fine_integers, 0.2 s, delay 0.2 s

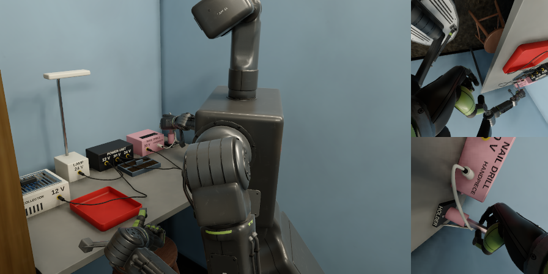R 424 -849 100, 6 -95 -31, 100 8 -5, 7, tips 18 33 107, 18 63 109, 6 45 62, -10 44 56, -22 42 51. L 260 -32 98, 11 -97 19, 12 21 97, 14, tips 17 -27 106, 17 -67 107, 7 -44 74, -10 -41 66, -22 -39 59. Base. Camera -28 733 624, 16 -93 -33, -98 -18 2
42376,-84866,9972,13561,15193,-10349,650,1797,3258,10683,1751,6341,10928,623,4475,6235,-999,4356,5560,-2163,4192,5081,26015,-3171,9824,13658,1765,-228,1408,1701,-2663,10617,1737,-6744,10746,667,-4398,7358,-973,-4055,6575,-2171,-3922,5904,0,0,0

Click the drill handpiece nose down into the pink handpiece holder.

42355,-84867,10002,13559,15196,-10346,1331,1743,2689,10669,1715,6724,10782,623,4256,7123,-991,4057,6080,-2115,3980,5441,26012,-3191,9817,13660,1757,-222,1448,1734,-2604,10631,1738,-6750,10742,669,-4403,7329,-976,-4083,6534,-2135,-3932,5864,-5,4,-4
